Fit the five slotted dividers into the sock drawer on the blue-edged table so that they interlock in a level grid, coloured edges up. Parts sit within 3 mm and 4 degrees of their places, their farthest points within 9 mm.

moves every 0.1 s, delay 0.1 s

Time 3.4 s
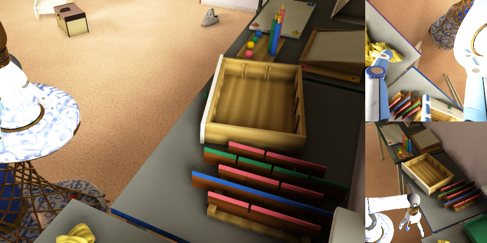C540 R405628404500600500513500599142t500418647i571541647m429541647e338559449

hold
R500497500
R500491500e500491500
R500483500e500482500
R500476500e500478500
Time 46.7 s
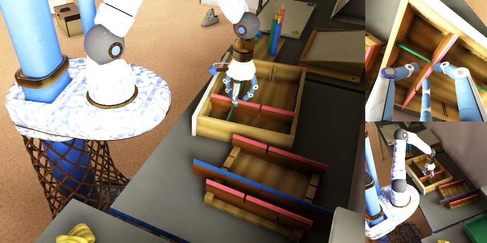C540 R543672483500600500534500594036t500474647i522512646m478513647e488554508

R500511500i501501501
R500512500
R500511500i502501501
R500509500
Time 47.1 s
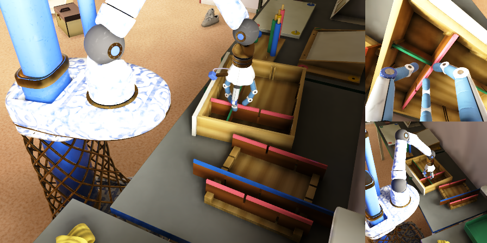C540 R543676482500600500534500594036t500474647i522512646m478513647e491556508

R500507500
R500505499i501502501
Ri501502501
R500504500
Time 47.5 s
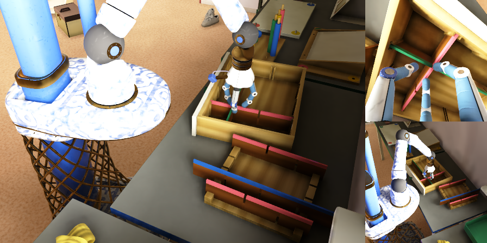C540 R543678483500600501534499594036t500474647i523512646m478513646e492557508

Rm499500501
hold
Ri501503502m499501501
R500500500
R500496499500500500500
R500490498
R500485496i500501500
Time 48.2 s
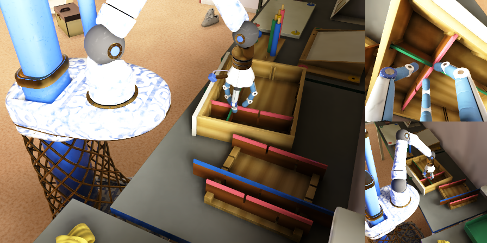C540 R543677482500600501534499594038t500474647i523514648m477513647e492557507

R501483488i499499499
R503483476500501500500i499498499e499495491
R504488461500502500500e507499486
R505494449500503500500
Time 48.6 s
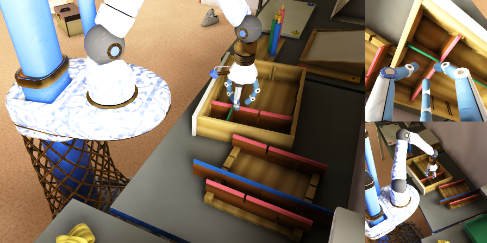C540 R544670475500600501534499594037t500474647i523514647m477513647e490554505

R506498441
R507499438499502500500
R507499438499503500500e523511473
R506500438499503500500e523514472
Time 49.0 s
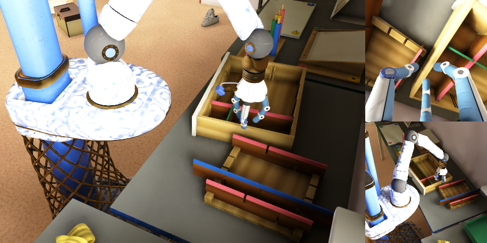C540 R547669449500600501538499593037t500474647i523513647m477513647e498555493

R506500438499503500500e521514468
R506500438499503500500e520515465
R507500438499503499500e519518463
R507501438500503499500e517520461
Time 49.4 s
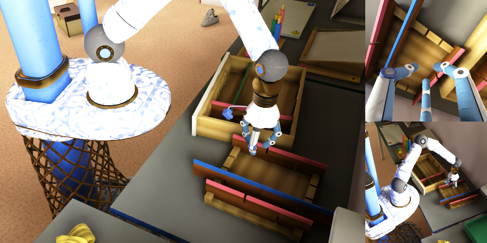C540 R550669422499600501542500591037t500474647i523513647m477513647e507562479

R506504438499503500500e515523459
R506506439499503500500e512526458
R506508447499502499500e509526461
R505509457e506523467
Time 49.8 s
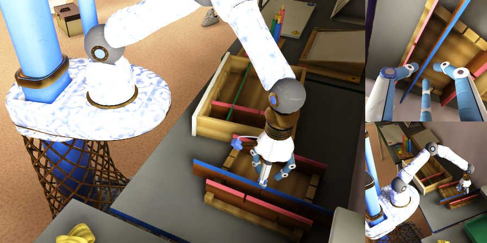C540 R553671396499600501546500589037t500474647i523513647m477513647e514572460

R503509471499501499500e504517477
R502508483
R501505493
hold
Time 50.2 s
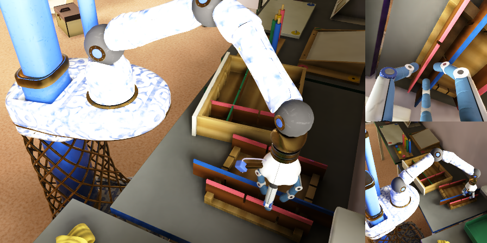C540 R554674384500600500547500588037t500474647i523513647m477513647e516580449

hold
hold
hold
R501502501t500503500i497498500m503498500
R501505501t500505500i495497500m505497500
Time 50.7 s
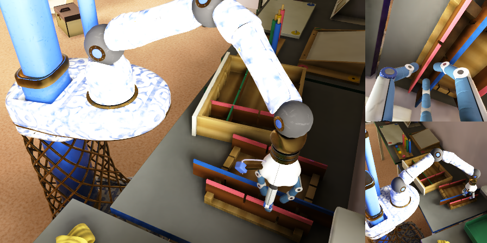C540 R554675384500600500547500588037t500474647i523513647m477513647e516581449

R501510501t500505500
R501514501t500505500i495497500m505497500
R501516501t500505500i495497500m505497500
R500515501t500505500i495497500m505497500
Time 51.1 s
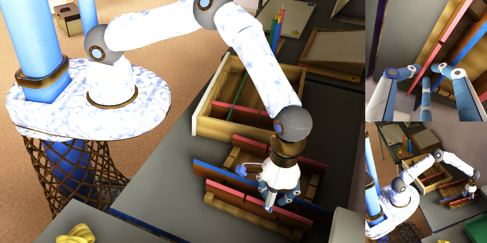C540 R554679385500600500547500588026t500479647i518510647m482511647e517583449

R500511500t500505500i495497500m505497500
R500507500t500505500i495497500m505497500
Rt500505500i495497500m505497500
Rt500505500i495497500m505497500
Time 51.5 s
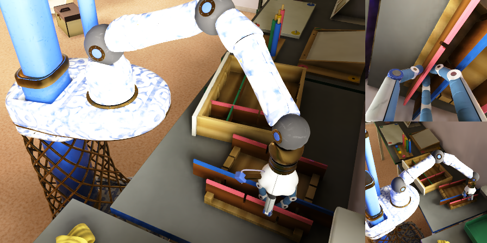C540 R555684385500600500547500588013t500485647i512507647m487507647e518585448

Rt500500499i494497500m505497500
Rt500500499i499499499m506496499
Rt500507497i493495496m507495496
Rt500519491i481488486m518489486
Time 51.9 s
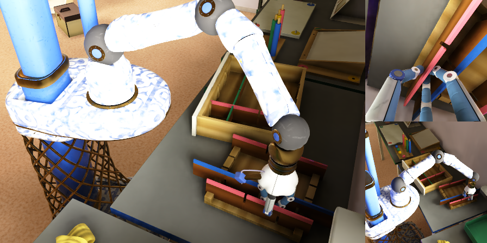C540 R555684385500600500547500588006t500486647i507505648m492505648e518585448

Rt500528483i470482473m528483474
Rt500530480i467480468m530481470
Rm531481469
Rt500528481
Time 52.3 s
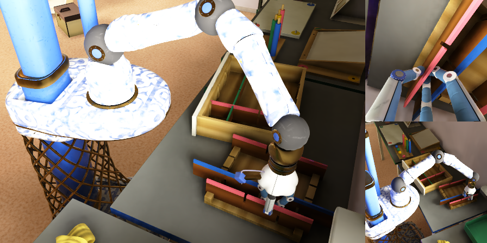C540 R554684385500600500547500588000t500489646i505504646m495504645e518585448

Rm530481470
R500497500
R500493500
R500487500
R500484501
R500484500e499494504
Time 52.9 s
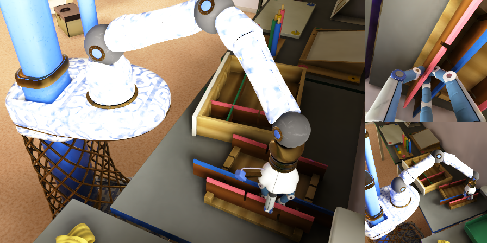C540 R555681385500600500547500588000t500489646i505504646m495504645e517583448

R500487500
R500493500
hold
hold
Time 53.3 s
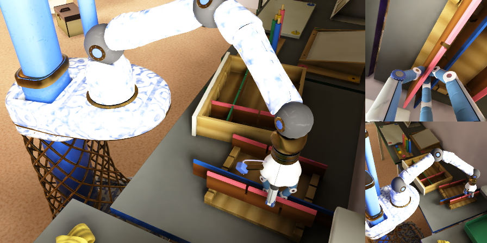C540 R555676385500600500547500588000t500489646i505504646m495504645e517581450

hold
R499497500
R499491500
R500480500
R500469501
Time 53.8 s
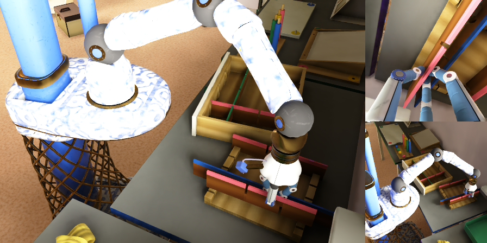C540 R554674385500600500547500588000t500489646i505504646m495504645e516580450

R500465504500502500500
R500466508500506500500
R500476518500513500500e497488519
R500487529500521500500e500490529
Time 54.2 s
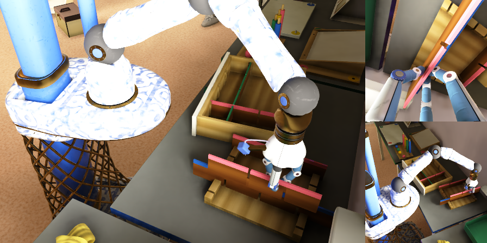C540 R555660387501600500550500586000t500489646i505504646m495504645e513573453

R501494543500530500500e499488539
R501498553501537500500e498488546
R500500559501541500500e496491551
R501500563500544500500e493493554
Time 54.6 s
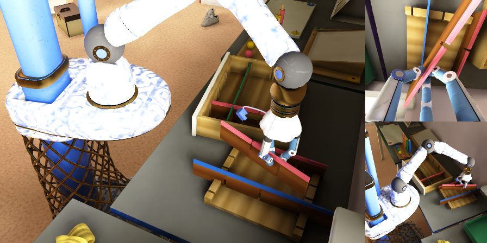C540 R555657404501600499581499558000t500489646i505504646m495504645e512568469

R501500564500545500500e490496554
R500500565501546500500e488500554
R500500563501545500500e486503552
R501500564501545500500e483506551
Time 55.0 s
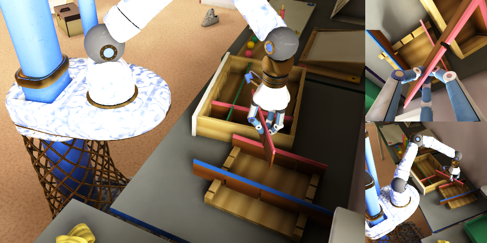C540 R555657431501600499600499495000t500489646i505504646m495504645e508566493

R501500564501546499500e481509550
R501500563501545499500e479512548
R500500564501545499500e477514546
R500500564501546499500e476517543
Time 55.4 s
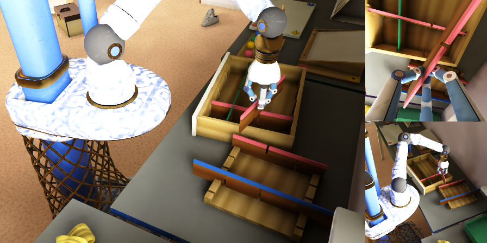C540 R555657459502600499574498433000t500489646i505504646m495504645e499569515

R501500563501546499500e476518539
R501500563501545499500e475520536
R500501559501542499500
R500502551501537499500
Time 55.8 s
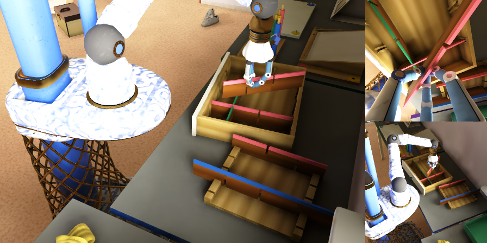C540 R555657487502600498516497401000t500489646i505504646m495504645e488577533

R501505541501530499500
R501508529501521500500
R500510517501513500500e496512508
R500511506501506500500
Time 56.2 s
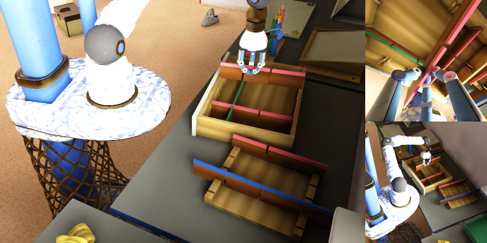C540 R555659506502600497471498404000t500489646i505504646m495504645e482584541

R500511502
R500509500
R500506500500500499500
R500503500
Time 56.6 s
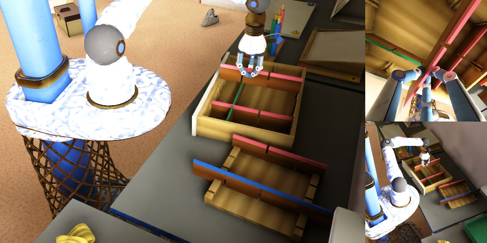C540 R555664507501600498466499406000t500489646i505504646m495504645e482587542

hold
hold
hold
R499502499
R499504499
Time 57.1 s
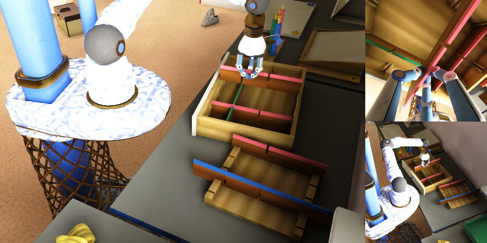C540 R555664507502600498466499406000t500489646i505504646m495504645e482587543

R499504499501500500500
R499505500
R499507500
R500508500
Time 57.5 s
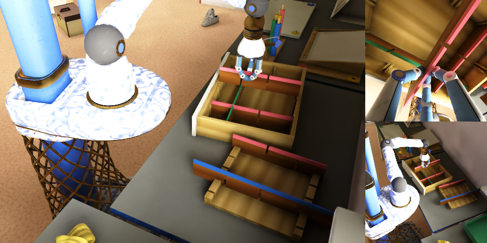C540 R555666507502600499466500406000t500489646i505504646m495504645e482587543

R500506499
hold
R500500500
hold
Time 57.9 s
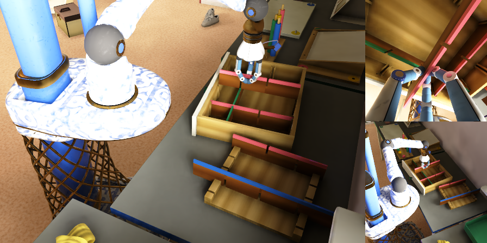C540 R555669507502600499466500406000t500489646i505504646m495504645e483588543

R500500500
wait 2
R500501500
R500502501500500501500
R500503501
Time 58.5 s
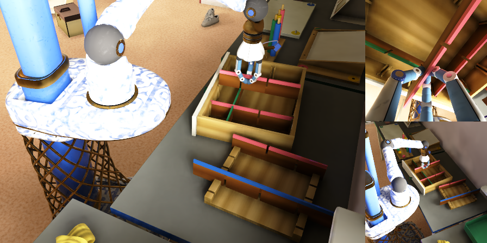C540 R555670507502600499466500406000t500489646i505504646m495504645e483589543

R500504500
R500506500
R500507500e501506502
R500507500e501506502
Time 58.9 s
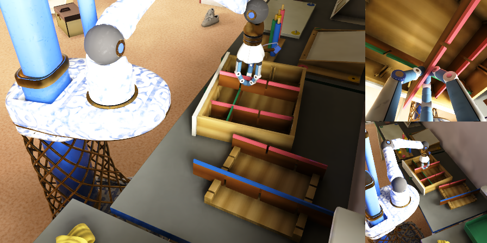C540 R555672507501600499466499406000t500489646i505504646m495504645e483590543

R500506500e501504501
R499504500e500503501
hold
hold
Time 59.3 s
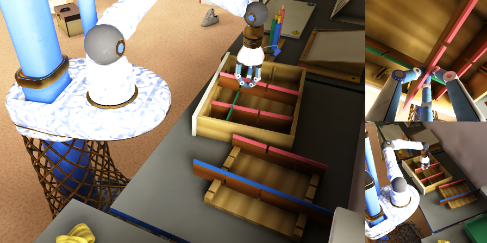C540 R555673507501600499466499406000t500489646i505504646m496504645e484591543

Rt500522487i475485479m524485480
R499502500t500508496i490494494m509494494
Rt500499500i501500500m499500500
Rt500499500i501500500m499500500
Rt500498500i501500500m499500500
R500499501t500498499i501500499m499500499
